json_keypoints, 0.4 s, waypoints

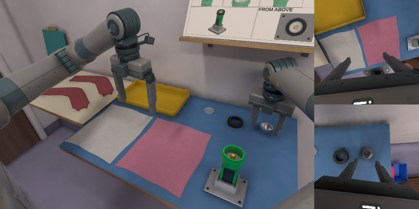R 789 -245 43, 22 -2 -98, -7 -100 0, 68. L 508 121 186, 0 0 -100, 0 -100 0, 128. Base. Camera 143 -286 560, 62 53 -58, 61 -79 -8
{"right": {"points": [762.3, -243.3, 160.4, 791.8, -201.2, 43.4, 785.4, -289.2, 43.4]}, "left": {"points": [507.6, 121.1, 306.0, 507.7, 47.0, 186.1, 507.7, 195.0, 186.0]}, "base": [0.0, 0.0, 0.000]}

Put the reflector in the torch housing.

{"right": {"points": [795.5, -244.4, 144.1, 825.5, -202.4, 27.1, 819.1, -290.4, 27.1]}, "left": {"points": [507.8, 121.2, 305.9, 507.8, 47.0, 186.0, 507.8, 195.0, 185.8]}, "base": [0.0, 0.1, 0.000]}
